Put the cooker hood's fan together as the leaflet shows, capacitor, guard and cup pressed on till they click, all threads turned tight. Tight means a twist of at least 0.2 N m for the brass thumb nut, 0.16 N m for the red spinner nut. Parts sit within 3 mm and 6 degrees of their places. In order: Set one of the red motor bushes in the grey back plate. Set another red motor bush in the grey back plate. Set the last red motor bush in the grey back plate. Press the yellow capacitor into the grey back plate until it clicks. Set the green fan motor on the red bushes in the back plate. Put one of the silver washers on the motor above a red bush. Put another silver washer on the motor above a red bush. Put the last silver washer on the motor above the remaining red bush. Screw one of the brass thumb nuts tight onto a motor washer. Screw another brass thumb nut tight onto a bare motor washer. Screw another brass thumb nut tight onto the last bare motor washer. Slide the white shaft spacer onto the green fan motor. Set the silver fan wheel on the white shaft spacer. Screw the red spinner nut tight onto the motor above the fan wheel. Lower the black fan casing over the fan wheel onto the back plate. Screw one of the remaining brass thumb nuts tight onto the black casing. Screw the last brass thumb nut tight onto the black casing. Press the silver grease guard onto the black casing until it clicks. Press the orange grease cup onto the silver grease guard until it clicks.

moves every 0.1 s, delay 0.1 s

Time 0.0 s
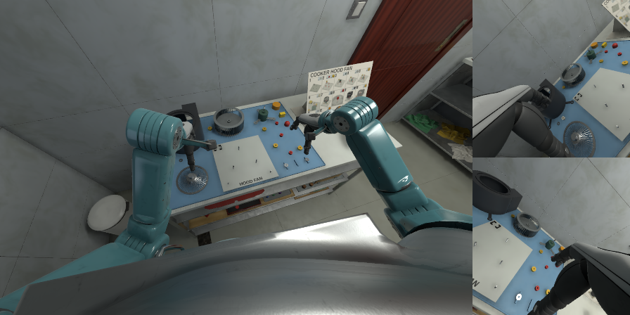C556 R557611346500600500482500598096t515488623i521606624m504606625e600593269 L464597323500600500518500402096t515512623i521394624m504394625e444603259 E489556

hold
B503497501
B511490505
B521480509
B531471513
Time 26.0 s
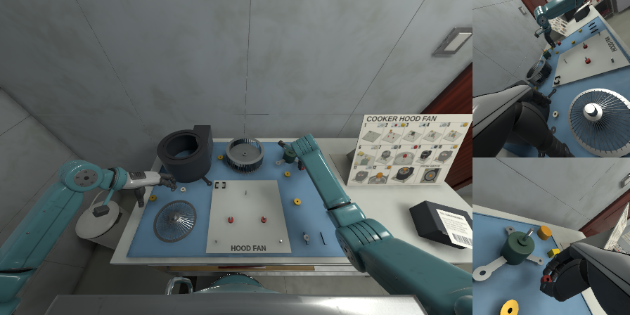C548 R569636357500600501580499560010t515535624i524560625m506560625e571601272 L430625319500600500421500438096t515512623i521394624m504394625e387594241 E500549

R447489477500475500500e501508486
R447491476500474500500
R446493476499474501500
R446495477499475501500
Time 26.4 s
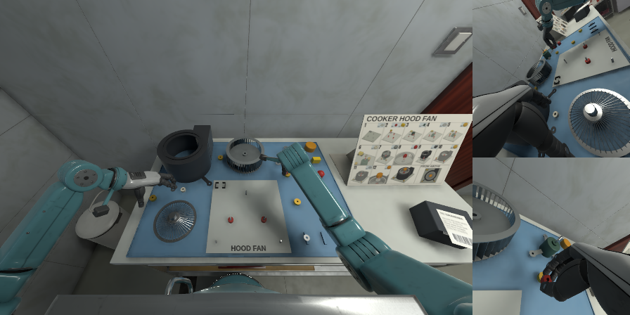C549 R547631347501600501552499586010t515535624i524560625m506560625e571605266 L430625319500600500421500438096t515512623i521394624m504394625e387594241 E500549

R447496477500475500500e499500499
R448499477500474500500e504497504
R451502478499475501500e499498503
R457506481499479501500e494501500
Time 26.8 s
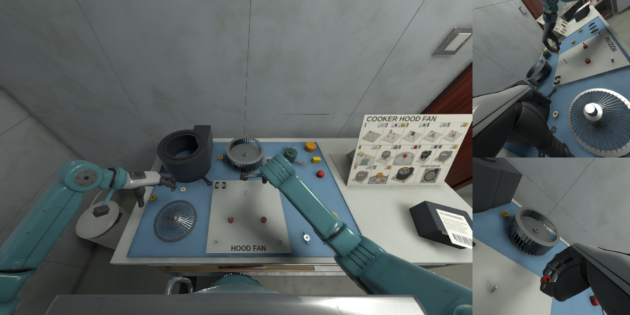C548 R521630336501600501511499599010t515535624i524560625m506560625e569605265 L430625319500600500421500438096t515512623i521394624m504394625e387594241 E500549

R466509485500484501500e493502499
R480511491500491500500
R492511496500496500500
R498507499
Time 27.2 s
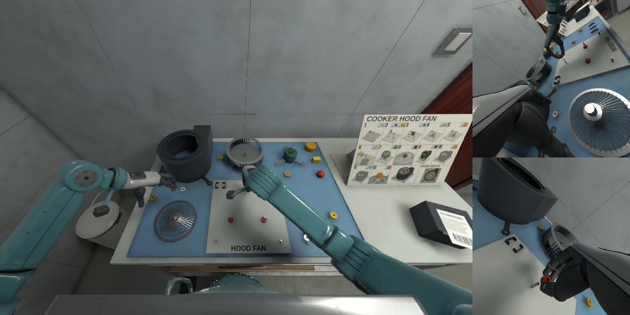C549 R509633330501600500492500600010t515535624i524560625m506560625e568606264 L430625319500600500421500438096t515512623i521394624m504394625e387594241 E500549

hold
hold
hold
R501501500
R501502500
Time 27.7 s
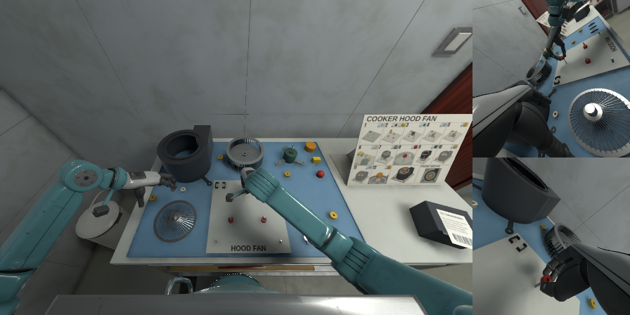C549 R508634330500600500490500600010t515535624i524560625m506560625e568606264 L430625319500600500421500438096t515512623i521394624m504394625e387594241 E500549

R501504500
R500505500t502511497m500493497
R500506500
R500506500
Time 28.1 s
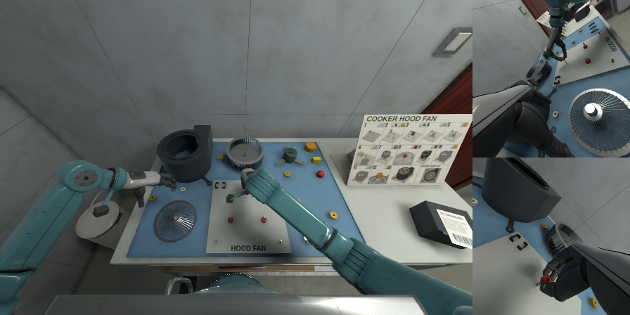C549 R508636330500600500490500600011t516534624i524560625m506560625e568606263 L430625319500600500421500438096t515512623i521394624m504394625e387594241 E500549

R500506500
R500505500
R500505500
R500506500
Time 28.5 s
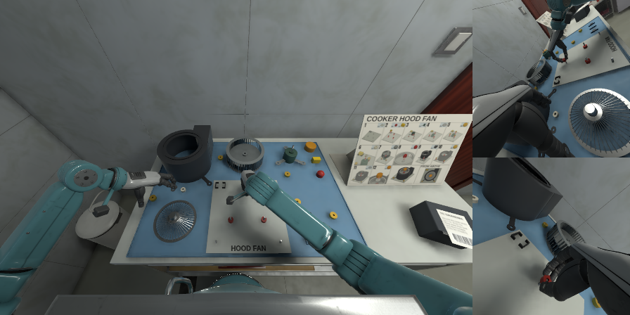C549 R508639330500600500490500600011t516534624i524560625m506560625e568607262 L430625319500600500421500438096t515512623i521394624m504394625e387594241 E500549

R500506500
R500506500
R500506499
R500506499
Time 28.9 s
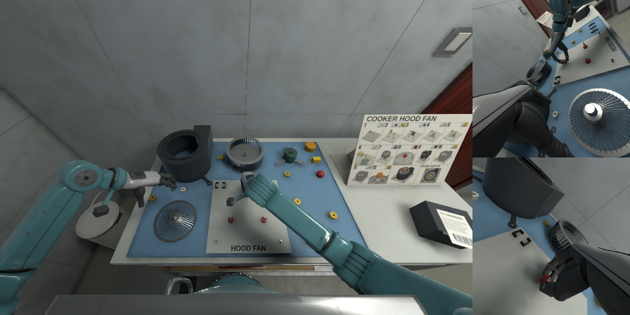C549 R508641330500600500490500600011t516534624i524560625m506560625e568607261 L430625319500600500421500438096t515512623i521394624m504394625e387594241 E500549

R500506500
R500505501
hold
hold
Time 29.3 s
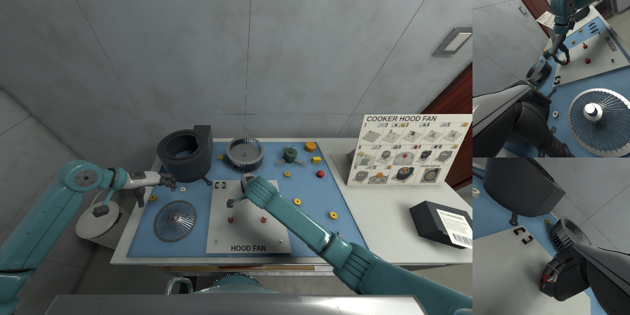C548 R508643330500600501490499600011t516534624i524560625m506560625e568607261 L430625319500600500421500438096t515512623i521394624m504394625e387594241 E500549

R500500500t500511497i499495498m500495498
Rt500504499i499498499m500498499
R500499500t500499500i500501500m500501500
Ri500501500m500501500
R500497500t500498500i500502500m500502500
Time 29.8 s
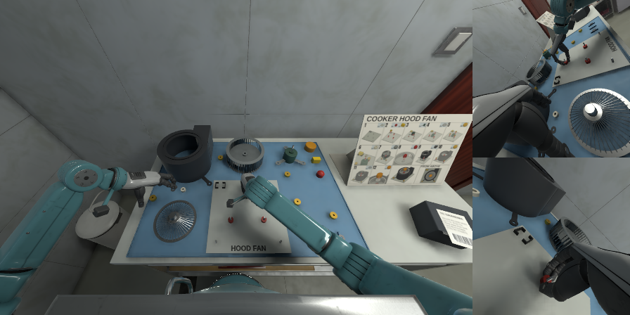C549 R508643330500600500490500600014t516532625i524561625m506561625e568607261 L430625319500600500421500438096t515512623i521394624m504394625e387594241 E500549

R500495500t500501500i500499500m500500499
R501490501t500498500i500502500m500502500
R504486502t500493500i500508500m500508500
R517483509t500491500i500509500
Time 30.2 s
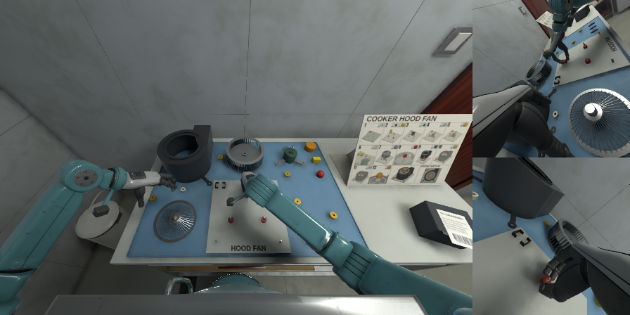C549 R509639330500600501491499600020t516529625i524564625m506564625e568607262 L430625319500600500421500438096t515512623i521394624m504394625e387594241 E500549

R532483517499501500500t499494500
R544485523i499502500e529489509
R550489527500502500500e532487508
R553492528e531486506
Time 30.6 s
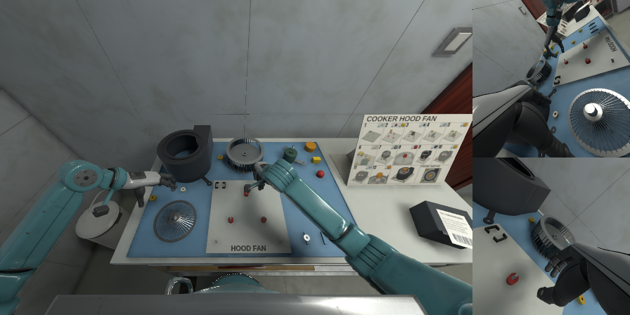C549 R524633338500600500492500600031t515524625i524570625m506570625e576604264 L430625319500600500421500438096t515512623i521394624m504394625e387594241 E500549

R553494528500502500500e529486505
R553495528500502500500
R554496529500502500500
R554498529
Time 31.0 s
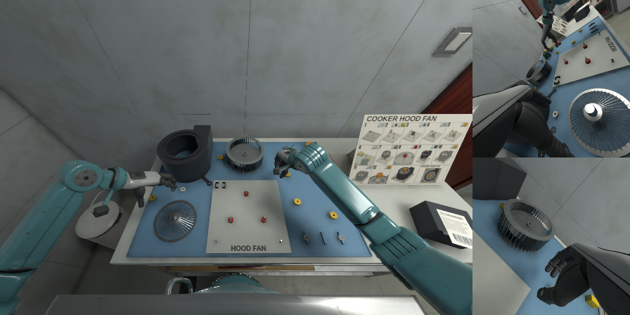C549 R550631351500600500495500600031t515523625i523570625m506570625e591596267 L430625319500600500421500438096t515512623i521394624m504394625e387594241 E500549

R554499528500502500500
R553501528
R553502528501502500500
R553503528501502500500
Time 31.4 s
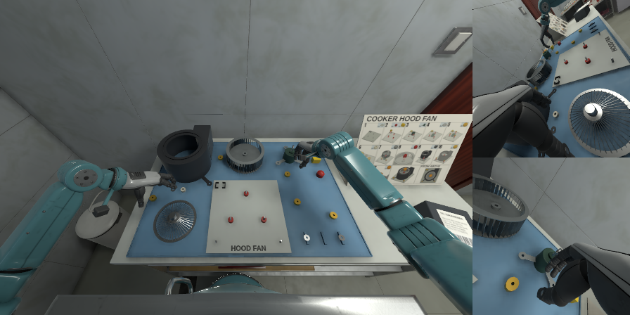C549 R573631363500600500497500600031t515523625i523570625m506570625e597590271 L430625319500600500421500438096t515512623i521394624m504394625e387594241 E500549

R551505527
R544508523500501499500
R535510518500502499500
R522510512
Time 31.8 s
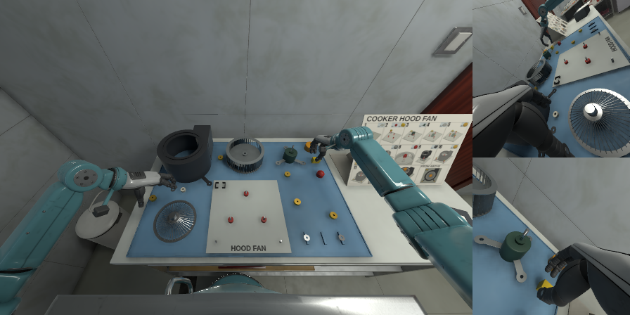C549 R592634373500600499499501600031t515523625i523570625m506570625e597584278 L430625319500600500421500438096t515512623i521394624m504394625e387594241 E500549

R511509506
R505506502
hold
hold
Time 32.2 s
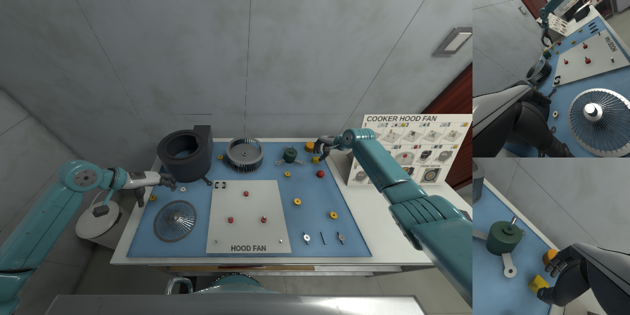C549 R596636375500600499500501600031t515523625i523570625m506570625e596583279 L430625319500600500421500438096t515512623i521394624m504394625e387594241 E500549

R499500500
hold
hold
R500505500
R500511500
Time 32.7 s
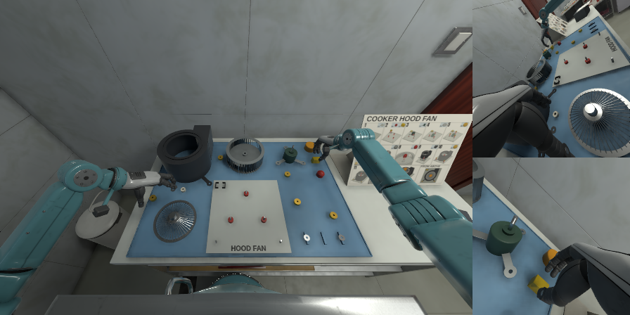C548 R595637375500600500500500600031t515523625i523570625m506570625e596583279 L430625319500600500421500438096t515512623i521394624m504394625e387594241 E500549

R499512500
R499510500t500505500i500497500m500498501
R500508500t500507500i500495500m500496501
R501505500t500507500i500495500m500495500
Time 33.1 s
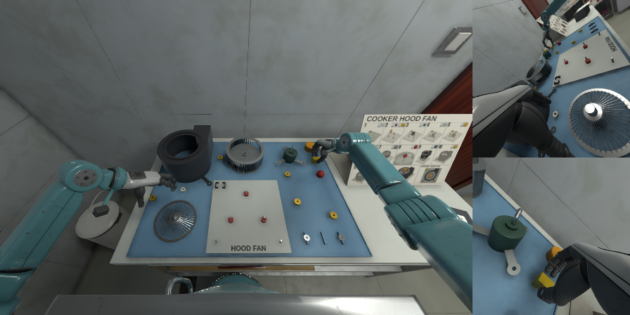C549 R595642375500600499500501600025t515527625i523568625m506568626e594584280 L430625319500600500421500438096t515512623i521394624m504394625e387594241 E500549

R500502500t500506500i500495500m500494500
R500502500t500505500i500495500m500494500
Rt500501500i500495500m500494500
Rt501508497i500497499m500496498
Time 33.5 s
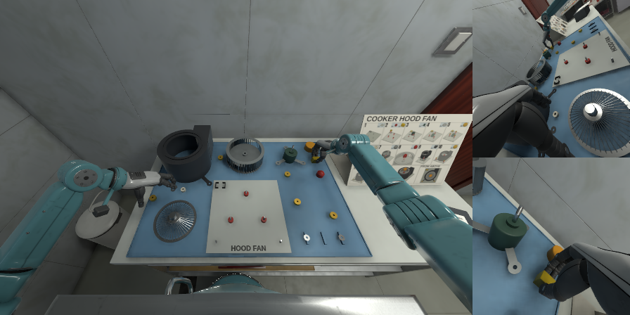C548 R595642375500600500500500600017t515530625i524562626m507562626e594584280 L430625319500600500421500438096t515512623i521394624m504394625e387594241 E500549

Rt502523491i499491496m499491495
Rt504536484i498485494m499485492
Rt505538482i497482493m499483491
Rm499482491
R500496500
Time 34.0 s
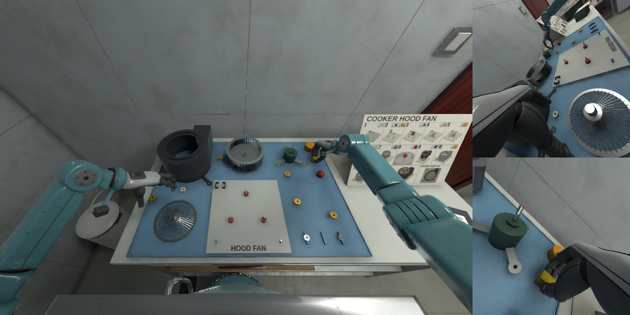C548 R595642375500600500500500600014t515533624i524562625m507562625e594584280 L430625319500600500421500438096t515512623i521394624m504394625e387594241 E500549

R499490500
R493481498
R480473494
R466472490
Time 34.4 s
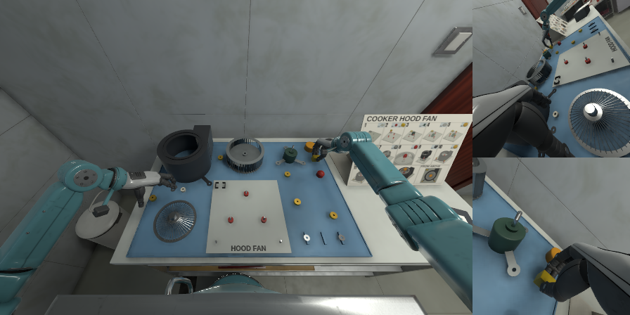C549 R593637374500600500500500600014t515534624i524562625m508562625e596584278 L430625319500600500421500438096t515512623i521394624m504394625e387594241 E500549

R453477486
R446482483
R443487482
R443491483500500501500e486510499
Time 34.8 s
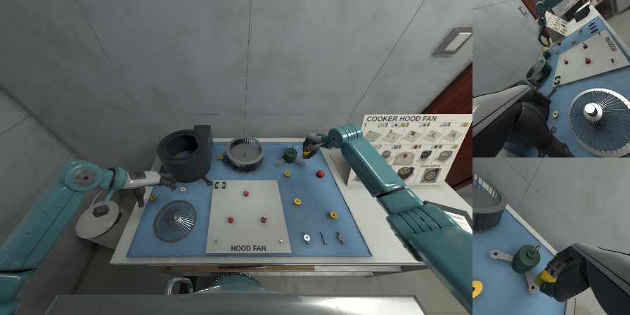C549 R572627368500600500500500600014t515534624i524562625m508562625e593589275 L430625319500600500421500438096t515512623i521394624m504394625e387594241 E500549

R443494483
R442495482
R441497482
R442499483
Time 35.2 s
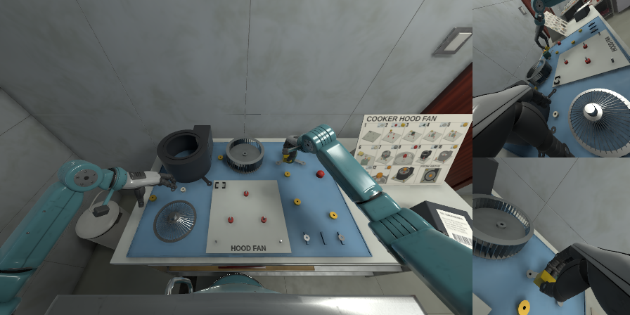C549 R550625361500600500500500600014t515534624i524562625m508562625e587592276 L430625319500600500421500438096t515512623i521394624m504394625e387594241 E500549

R442500483
R442501482
R442503482
R443504482e464504503
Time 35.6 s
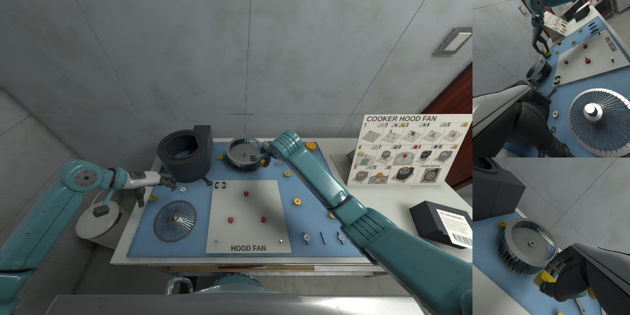C549 R522625353500600500500500600013t515534624i524562625m508562625e569597277 L430625319500600500421500438096t515512623i521394624m504394625e387594241 E500549

R443506482e463502502
R443508483e461501500
R443511483e463497502
R449513484e472492507
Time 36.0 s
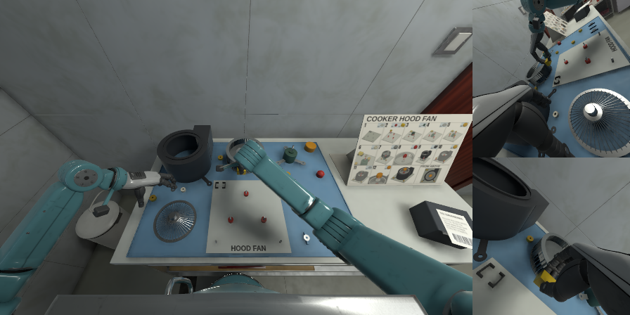C549 R497628346500600500500500600013t515534624i524562625m508562625e552597278 L430625319500600500421500438096t515512623i521394624m504394625e387594241 E500549

R459516487e481489510
R473517492e488491508
R487515496e495495505
R496510498e500498502
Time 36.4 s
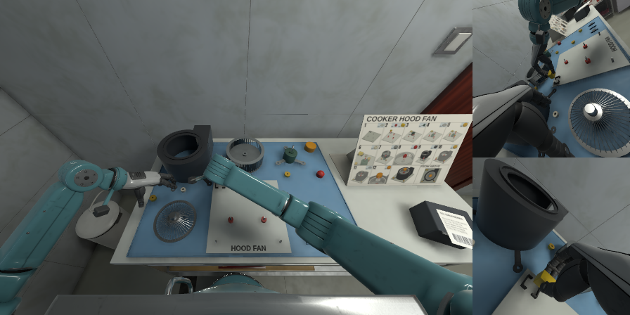C549 R482635341500600500500500600013t515534624i524562625m508562625e546594282 L430625319500600500421500438096t515512623i521394624m504394625e387594241 E500549

R500504500e501500501
hold
hold
hold
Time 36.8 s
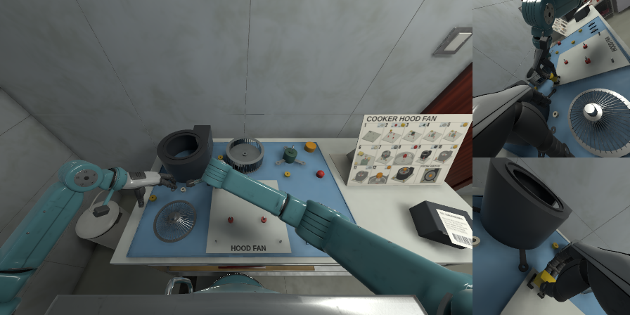C549 R481637341500600500500500600013t515534624i524562625m508562625e547594282 L430625319500600500421500438096t515512623i521394624m504394625e387594241 E500549

R500501500
R500503499501500500500e502498502
R500505498e503497503
R500505499e503498503
R500505500e502498503
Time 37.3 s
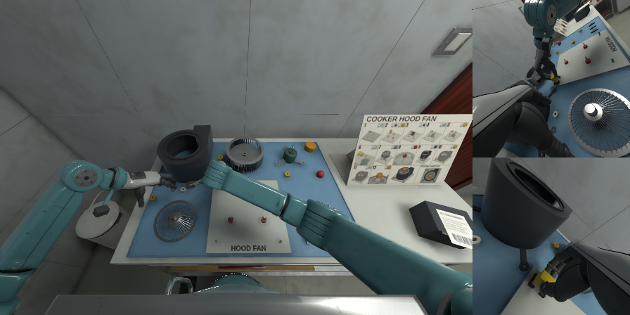C549 R481638340500600501500499600013t515534624i524562625m508562625e548593283 L430625319500600500421500438096t515512623i521394624m504394625e387594241 E500549

R501503501
hold
R500502500
hold
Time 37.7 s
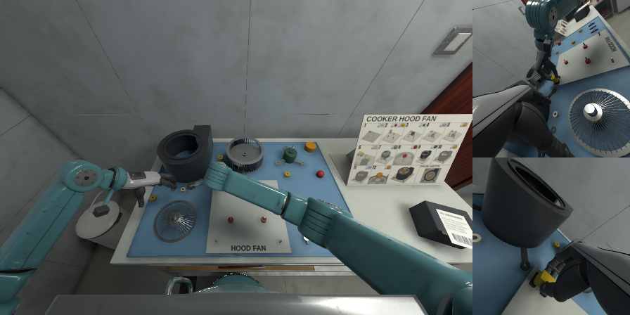C548 R481639341500600501500499600013t515534624i524562625m508562625e548593283 L430625319500600500421500438096t515512623i521394624m504394625e387594241 E500549

R500502500t505537480m498481490
R500504500t506539479i497481492
R500507500e501498502
R500510500m495480490e502497504
R500512500e501498503
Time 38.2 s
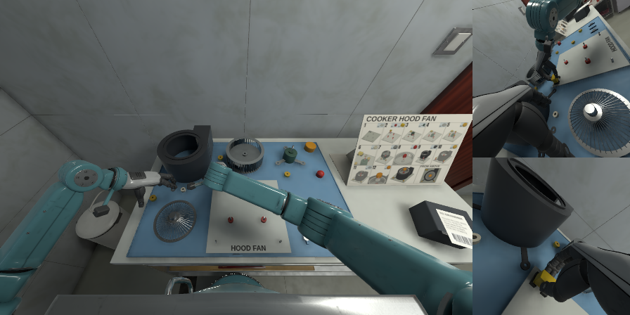C548 R481639341500600501500499600013t516534624i524562625m510562625e548592284 L430625319500600500421500438096t515512623i521394624m504394625e387594241 E500549

R501513500e501499502
R503515500499500499500m504482491e501499502
R503513500e500500501
hold
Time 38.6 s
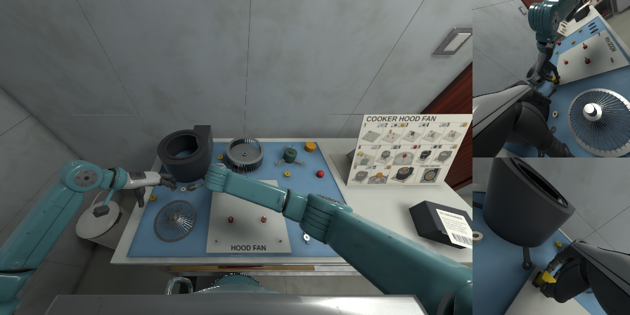C548 R481641341499600501499499600013t514533624i523562625m500561624e549591286 L430625319500600500421500438096t515512623i521394624m504394625e387594241 E500549

R501512500
hold
R501511500
R501506500
R501501500
R501499500
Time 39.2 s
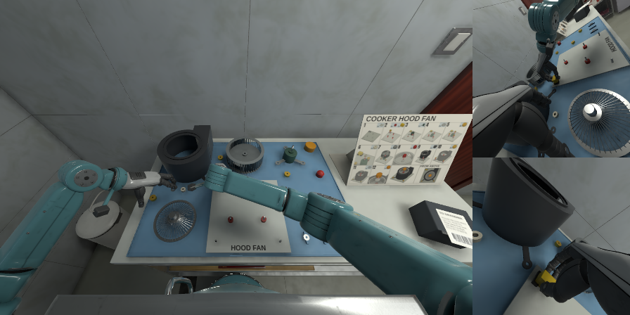C548 R481641341499600501500499600013t515533624i523562625m503561625e549590286 L430625319500600500421500438096t515512623i521394624m504394625e387594241 E500549

R500498500
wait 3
R500498500t502523491i499489496m501489495
R500497500t500502500i500499500m500499500
Rt500499500i500501500m500501500
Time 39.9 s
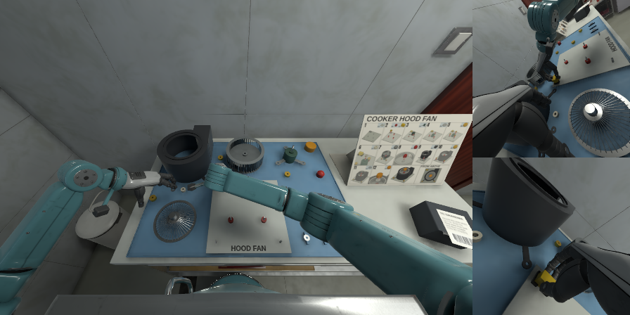C549 R481640340500600501500499600015t516533624i524563625m504562625e549590286 L430625319500600500421500438096t515512623i521394624m504394625e387594241 E500549

R500497500t500499500i500501500m500501500
R500497500t500499499i500502499m500502499
R500498500t500498499m499502499
R500498500t500493500i500506500m500506500
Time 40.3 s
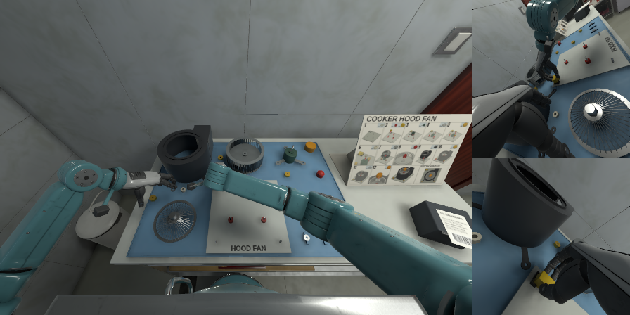C549 R481639341500600501500499600020t516530624i524565624m503565625e549590286 L430625319500600500421500438096t515512623i521394624m504394625e387594241 E500549

R500498500i500505501m502504500
R500496500t500496501i500502501
R501493500t500497500i500502500m502503500
R501490500t500492500i500507500m501509500
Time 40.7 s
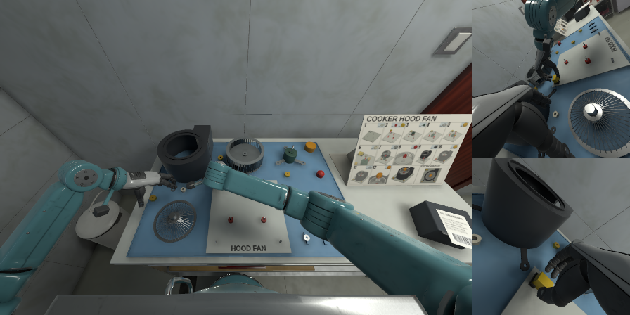C549 R481638341500600501500499600030t516524625i524570625m505569625e549590286 L430625319500600500421500438096t515512623i521394624m504394625e387594241 E500549

R504487501t500487500i500513500m501513500
R515481507500499500500t500484500i500516500m501516500
R528477513500497500500t500486500i500514500m500514500
R539477519500496500500i500508500e537489510
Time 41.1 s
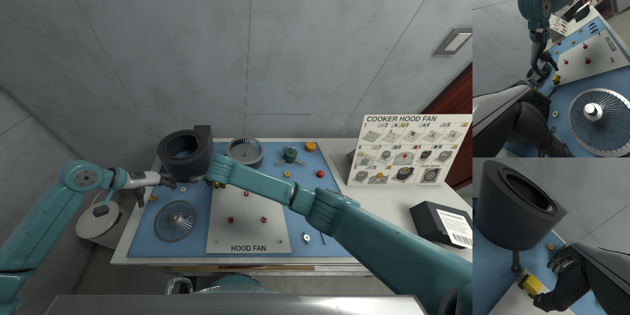C549 R488629344500600501498499600064t515507625i524587625m506587625e556588289 L430625319500600500421500438096t515512623i521394624m504394625e387594241 E500549

R546481522500495500500e542487509
R550483525499495500500m500501500
R551486525499495500500
R551488525500495500500
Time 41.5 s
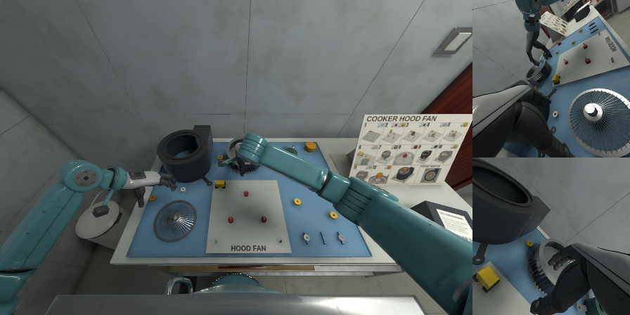C549 R509622354500600500490500600072t515503624i524590625m506590625e574582291 L430625319500600500421500438096t515512623i521394624m504394625e387594241 E500549

R552490524500495500500
R552491525500495500500
R552493525500494500500
R552495525500494500500e527483497
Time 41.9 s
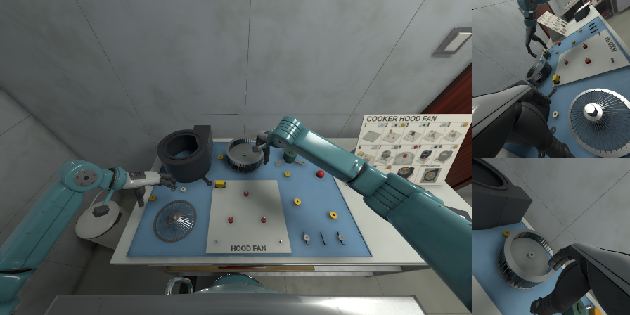C549 R528618363500600500483499599072t515503624i524590625m506590625e585578290 L430625319500600500421500438096t515512623i521394624m504394625e387594241 E500549

R552496525500495500500
R552497525500495500500
R550500524500495500500
R543503521500496499500
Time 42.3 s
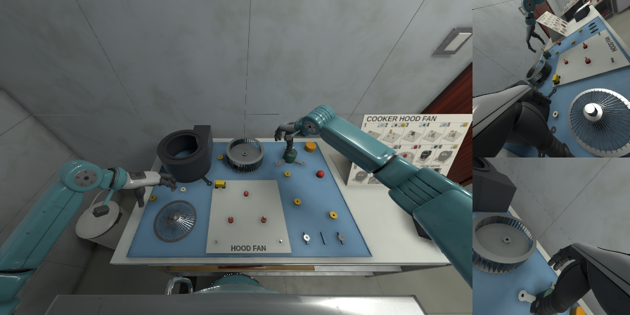C549 R553617375499600500474500597072t515503624i524590625m506590625e596571288 L430625319500600500421500438096t515512623i521394624m504394625e387594241 E500549

R534506517500497499500
R522508511500498500500
R511509505
R504506501
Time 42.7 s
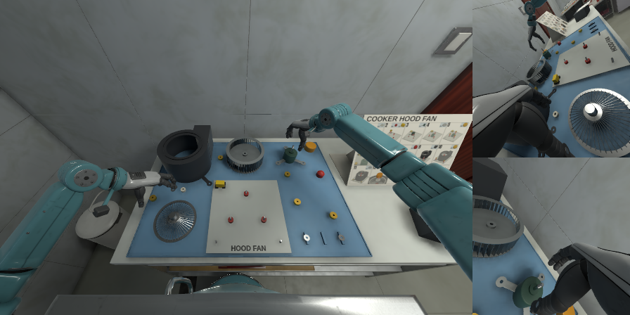C549 R564620380499600500471500596072t515503624i524590625m506590625e596570289 L430625319500600500421500438096t515512623i521394624m504394625e387594241 E500549

hold
hold
hold
R499509500
R499518501
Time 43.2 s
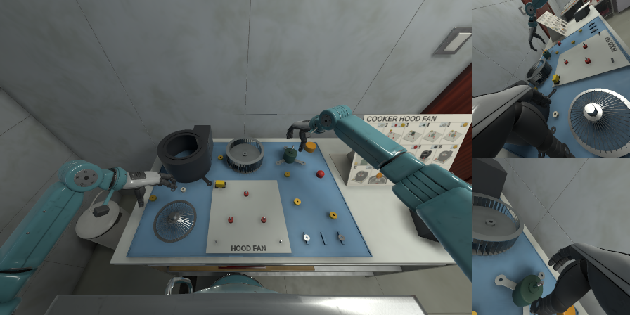C549 R564620380500600500471500596072t515503624i524590625m506590625e596570289 L430625319500600500421500438096t515512623i521394624m504394625e387594241 E500549

R499523501
R500524500501499499500
R500522499
R500518500500500500500t500503500i500498500m500497500
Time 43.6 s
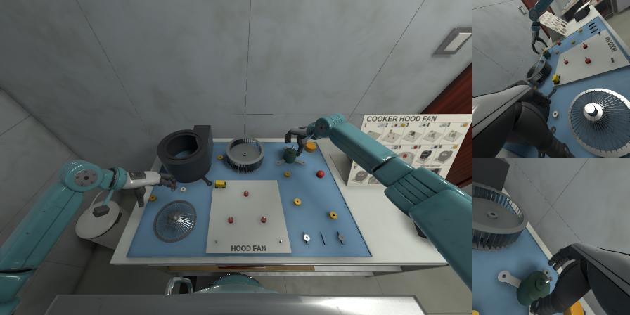C549 R564629380500600500471500596072t515503624i524590625m506590625e593573289 L430625319500600500421500438096t515512623i521394624m504394625e387594241 E500549

R500514500t500505500i500496500m500495500
R500511500i500495500m500495500
R500507500t500504500i500495500m500495500
R500504500t500504500i500495500m500495500
